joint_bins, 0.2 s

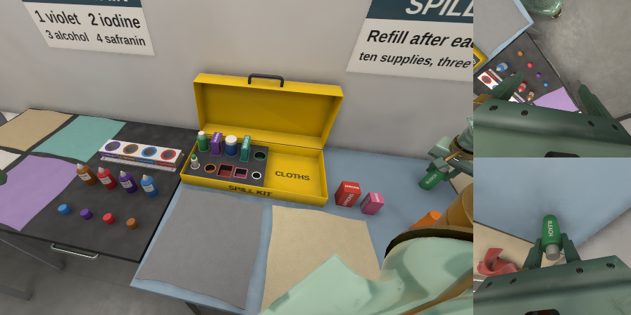R joints 86 109 -115 71 -105 55 -142, 148 -797 71, 3 -30 -95, 100 8 0, 36. L joints 108 43 -87 95 145 -126 98, 484 226 319, 0 0 -100, 0 100 0, 110. Torso joints 380. Base. Head -31 46. Camera 120 -42 568, 59 -36 -72, -52 -85 0

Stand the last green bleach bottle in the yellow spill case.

121 134 144 135 121 139 126 70 128 129 128 128 128 128 128 255 128 128 128 128 128 128
